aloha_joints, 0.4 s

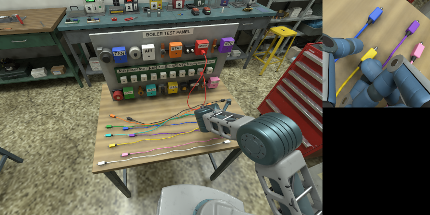R joints 95 -131 46 91 50 31 172, 514 -105 29, 38 -53 -76, -92 -30 -25, 6, tips 0 -39 158, -23 0 98, 0 -14 135, -1 0 151. Torso joints 589. Base. Head 9 50. Camera 16 175 698, 64 10 -76, 15 -99 0
[1.660, -2.289, 0.811, 1.595, 0.864, 0.537, 3.011, 0.04, 0.000, -0.039, 0.158, -0.023, 0.000, 0.098, 0.000, -0.014, 0.135, -0.001, 0.000, 0.151, 0.589, 0.000, 0.000, 0.000, 0.155, 0.864]

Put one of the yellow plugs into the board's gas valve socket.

[1.732, -2.340, 0.892, 1.517, 0.858, 0.528, 3.007, 0.06, 0.000, -0.039, 0.157, -0.023, 0.000, 0.098, 0.000, -0.010, 0.140, 0.003, 0.000, 0.148, 0.589, 0.000, 0.000, 0.000, 0.154, 0.864]
